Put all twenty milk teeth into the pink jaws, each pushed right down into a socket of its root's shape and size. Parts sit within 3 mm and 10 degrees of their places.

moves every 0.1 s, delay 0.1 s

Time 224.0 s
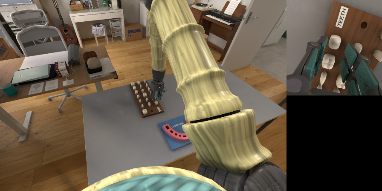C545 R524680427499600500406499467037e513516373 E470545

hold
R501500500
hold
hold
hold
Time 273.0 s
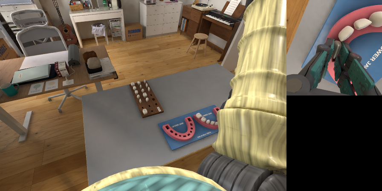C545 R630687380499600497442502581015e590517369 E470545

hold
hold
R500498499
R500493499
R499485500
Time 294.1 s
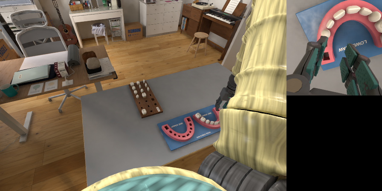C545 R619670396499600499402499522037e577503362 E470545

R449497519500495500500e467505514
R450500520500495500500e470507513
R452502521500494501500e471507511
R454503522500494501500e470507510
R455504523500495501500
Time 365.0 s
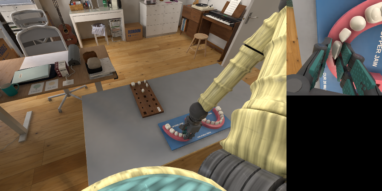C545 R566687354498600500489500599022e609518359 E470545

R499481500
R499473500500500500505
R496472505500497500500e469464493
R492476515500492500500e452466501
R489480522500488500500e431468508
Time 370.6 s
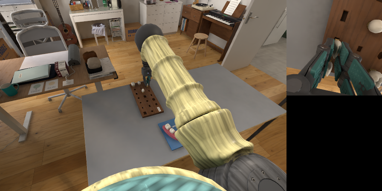C545 R508683480500600500405500468013e504554384 E470545

R505460487500506499500e495460489
R513460475500511500500e496451485
R520470462500514500500
R525482454499514500500
R527492450499514500500
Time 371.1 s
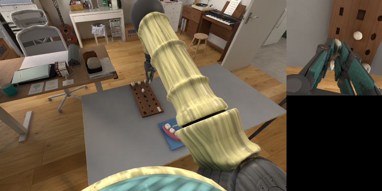C545 R516666465500600501401500486013e503529376 E470545

R528496450499514500500
R528499449499515499500e503471487
R528499449499514499500e504474488
R527499449499514500500e508476489
R527500449499514500500
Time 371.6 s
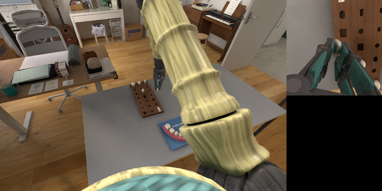C545 R530666438500600501401499512013e508512369 E470545

R528500449499515500500
R528500450499515500500
R528499450499514500500
R527499450500514500500
R527499449500514500500
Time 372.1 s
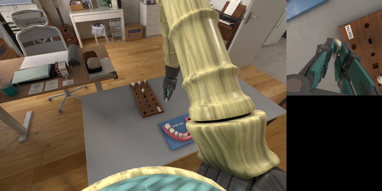C545 R545666410499600501408499538013e521500365 E470545

R528500449499514500500e530484494
R528500449499514500500e533486494
R527499450499514499500e541486494
R527499450499514499500e550487493
R528501450499514500500e558491492
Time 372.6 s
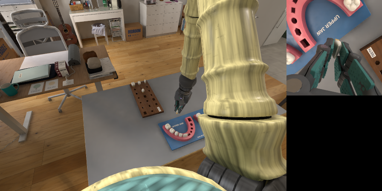C545 R561666380499600501422499563013e545492361 E470545

R528504450500514500500e567496490
R527506452500514500500
R521509460499513500500
R515512470499512500500
R508512483499508499500
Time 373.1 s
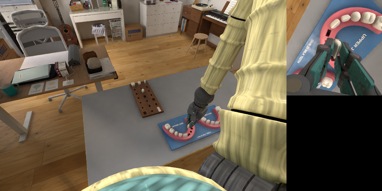C545 R571670361498600501438498579013e581493356 E470545

R504510492500505499500
R501506498
hold
hold
hold
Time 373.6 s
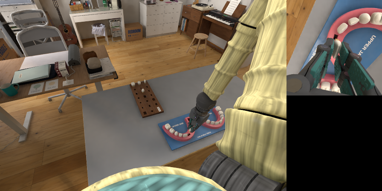C545 R573673358499600501442499581013e588497356 E470545

R500512500499500501500
R501525500498500501500
R501527500
R500520501
R499516499
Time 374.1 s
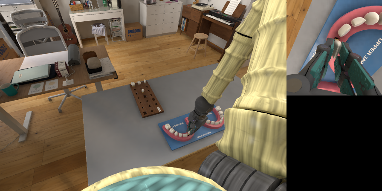C545 R573684358498600499442500581013e594507361 E470545

R498515498
R499510499
hold
hold
R499501500500500500510
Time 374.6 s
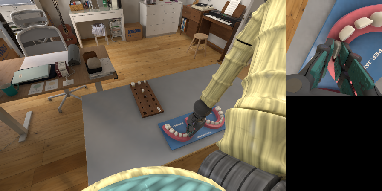C545 R573687359499600499442500581013e598512362 E470545

R499501500500500501508
R500500500
R500500499500500500500
R499499499
R499493500
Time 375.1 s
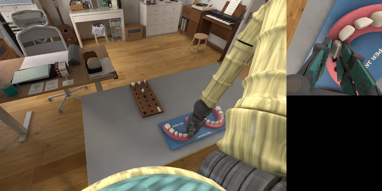C545 R573687358498600499442500581022e598513362 E470545

R500485500
R500477500
R498472502500499500504
R491471513500496500500
R486474525500492500500
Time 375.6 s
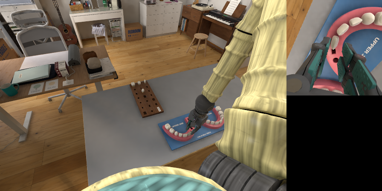C545 R571674363498600499439499579026e584499359 E470545

R480480537500489500500
R476488545500487500500e412493512
R473495549500487500500e416503513
R471499550500487500500
R473500549500487500500
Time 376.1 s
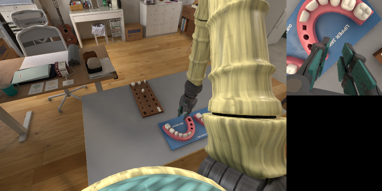C545 R558670387498600498422500562026e540496364 E470545

R474500550501487500500
R473500550501487500500
R473500550501487500500
R473500550501487501500e470518505
R474500550501487501500
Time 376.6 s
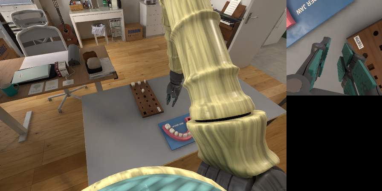C545 R544670414499600498409499541026e516505367 E470545

R474500550501487500500
R474500550501487500500
R473500550501487500500
R473500549501487500500e486523508
R473500550501487501500e488524508
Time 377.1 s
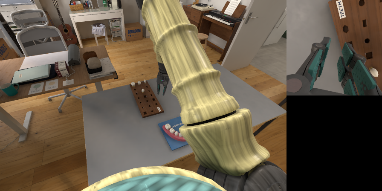C545 R529670441500600498402500518026e504518371 E470545

R474500550502487501500e491526510
R474500550502487500500
R474500549501487500500
R473501550501487500500
R474502550501487501500
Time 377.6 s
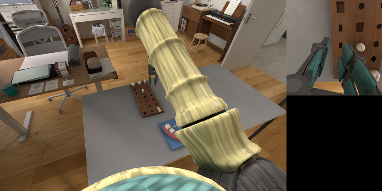C545 R515670469500600499400500493026e501534377 E470545

R474505550501487501500
R475509549502487500500e505549515
R478513542502488500500e504551513
R483517532501489501500
R490517521501491501500
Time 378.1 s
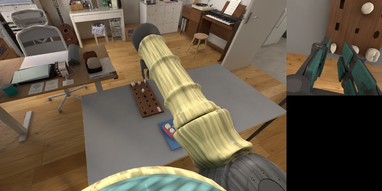C545 R504675489500600499404500473026e504560384 E470545

R497515510502494501500
R500509503
R500503500501499500500
hold
hold
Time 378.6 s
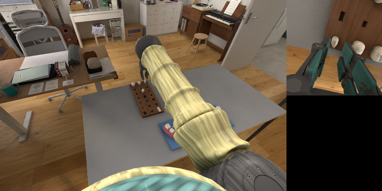C545 R503680492500600500406500467026e505567386 E470545

R500502500
R500512501
R501521501
R501523500
R500516500
